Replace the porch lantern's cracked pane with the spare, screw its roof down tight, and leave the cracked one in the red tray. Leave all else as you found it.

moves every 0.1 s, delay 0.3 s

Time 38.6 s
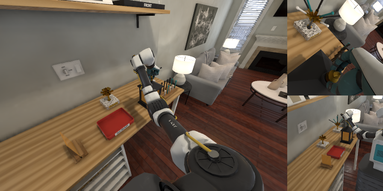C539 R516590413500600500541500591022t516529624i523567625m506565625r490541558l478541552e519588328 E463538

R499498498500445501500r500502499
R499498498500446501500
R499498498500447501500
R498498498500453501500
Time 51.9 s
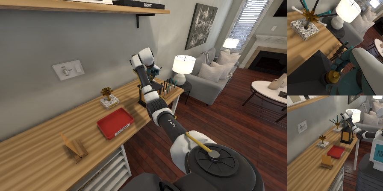C539 R516590413499600500561500579033t515523624i524571626m507571626r490540564l479539557e518587328 E463538

R500498497500523499500
hold
hold
hold
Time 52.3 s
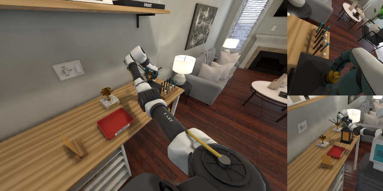C539 R516590413500600500594500533033t515523624i524571626m507571626r490540566l478539559e507570330 E463538

Rt500505500i500494500m500494500
R500498498
Rt500505500i500495499
Rt500501500m500499499
Rt501509498i499495499m499496498r500500499l500500499
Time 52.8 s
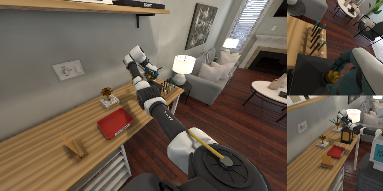C539 R516590413500600500595500532028t515525624i524568626m507568626r490540566l478539559e507570330 E463538

Rt502516495i499491498m499492497r500500497l501500497
Rt502519494i499490497m499491496
Rt502519494i499488496m500490496r500500497
R500498498500493500500i498488497r500500497l501500498
R500497498500479500500m500491497l500500498
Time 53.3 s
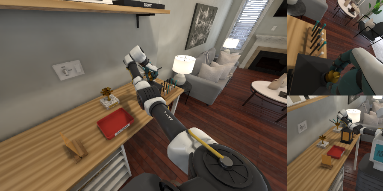C539 R516590412500600500595500532023t515528624i524566626m506565625r490540564l479539558e507570330 E463538

R500497498500468501500r500500497l500500498
R500498498500460501500t501519494l500500498
R500498498500454500500t501518494r500501497l500501498
R499498498501449500500
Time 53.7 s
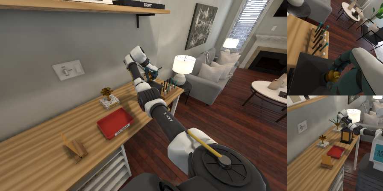C539 R516590412500600500588500548021t515529624i524566626m506565625r490540561l479539555e510578329 E463538

R499498498501447500500t501517495i498490497m500492497l500501498
R499498498500447500500t501516495r499501498
R499498498500447500500i499490497m500493498l500501499
R499498498500448500500r500501499
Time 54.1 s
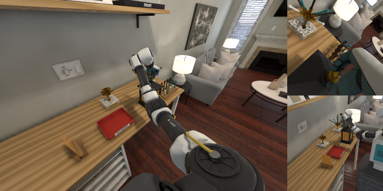C539 R516590413500600500549500587021t515528624i524565626m506564625r490541558l479540553e519588328 E463538

R499497498500447501500
R499498498499447501500
R499498498499447501500
R498497497500452501500
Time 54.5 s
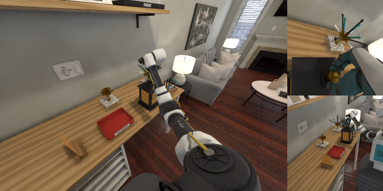C539 R516590413501600500469500595022t514528624i524565626m506565625r490542556l478541551e540589329 E463538

R498497497500459501500t501515496i498491497r499501499
R499498498500466500500t502515496i498492498
R499498497500472500500
R499498496501484500500m500494498
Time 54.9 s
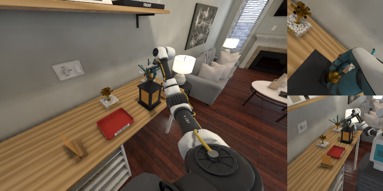C539 R516590413500600500419500559022t514528624i524565625m506565625r490542556l478541551e542580332 E463538

hold
hold
R499498497500502500500t501512497i499494498m501496498
R499498497500506500500t500505499i500497499m500498499
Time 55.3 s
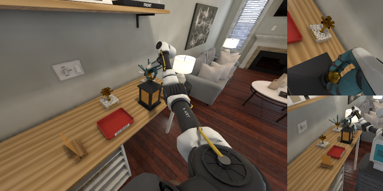C539 R516590413500600500403500524022t514527624i523565626m506564625r490543556l478542551e537568335 E463538

R500498497500518499500t500499500i500501500m500501500
R500498497500529499500t500498500i500503500m499503500
R500498497500536500500t501496500i500505500m500504500
R500498498500542501500m500504500
